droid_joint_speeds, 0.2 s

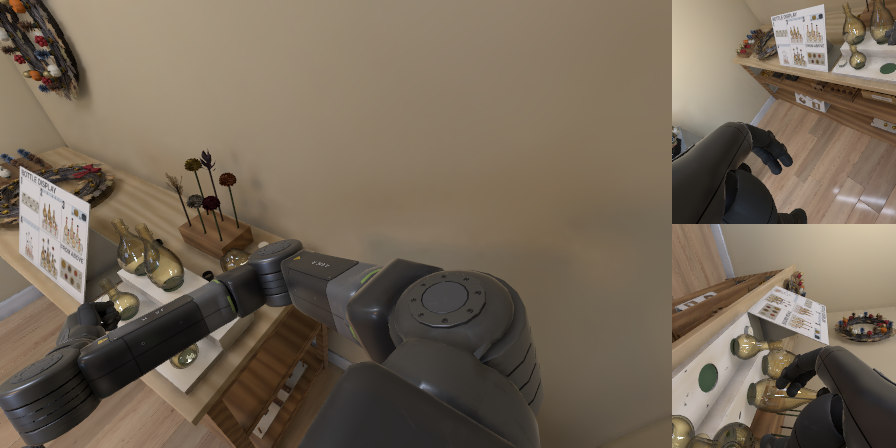R joints 60 16 -78 100 2 -107 40, 515 -89 1007, 25 -63 -74, 97 22 14, 48, tips 15 15 124, 24 78 126, 6 78 125, -10 40 66, -21 39 60. L joints 112 80 -86 108 97 -76 8, 422 362 1223, 0 -1 -100, -92 38 0, 44, tips 15 -17 124, 24 -77 125, 6 -76 125, -10 -40 66, -21 -39 59. Torso joints 386. Base. Head -57 40. Camera 38 -69 1489, 42 -65 -64, -84 -54 0

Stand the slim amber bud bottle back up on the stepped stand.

[0.10, 0.10, -0.31, 0.38, -0.09, -0.11, -0.39, 0.50, 0.000, 0.000, 0.000, 0.000, 0.000, 0.000, 0.000, 0.000, 0.000, 0.000, 0.000, 0.000, 0.000, 0.000, 0.000, 0.00, 0.00, 0.00, 0.00, 0.00, 0.00, 0.00, 0.54, 0.000, 0.000, 0.000, 0.000, 0.000, 0.000, 0.000, 0.000, 0.000, 0.000, 0.000, 0.000, 0.000, 0.000, 0.000, 0.000, 0.000, 0.000, 0.00, 0.00, 0.00]
